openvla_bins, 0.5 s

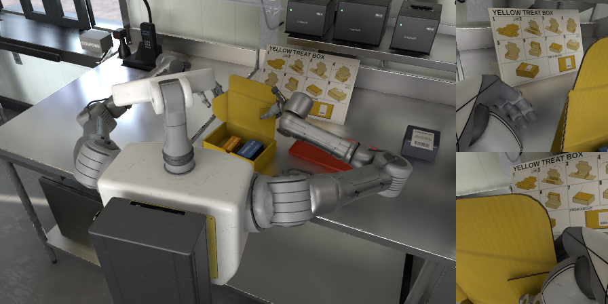R 137 -135 1464, -66 37 66, 48 -46 74, 5, tips 17 41 132, 24 62 134, 7 61 134, -11 62 130. L -53 -205 1549, 48 87 15, -60 45 -66, 57, tips 13 -14 134, 25 -87 135, 6 -87 135, -11 -87 131. Base. Camera 973, -1 -78 -62

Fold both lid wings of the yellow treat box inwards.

128 128 128 128 128 128 0 128 128 128 128 128 128 128 128 128 128 126 128 154 140 114 121 154 143 139 128 128 128 128 128 128 128 128 128 128 128 128 128 128 128
